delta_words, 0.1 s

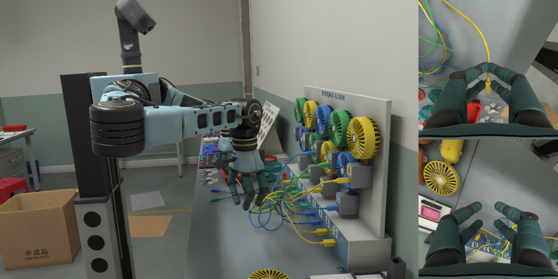R 74 325 745, 0 100 0, -47 0 88, 20, tips 19 -18 131, 19 18 131, -19 18 131, -19 -18 131. L 57 364 1087, 1 100 0, -97 1 -25, 0, tips 18 4 130, 19 -5 132, -19 -11 130, -19 10 130. Base. Camera 1288, -1 22 98, 100 7 0

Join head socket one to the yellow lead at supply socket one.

R right 0 open 1t500500500i500500500m500500500r500500500 L right 22 up 34 near 3 cw 38 tipleft 1t500469476i500545455m500544461r500456461 B500500500
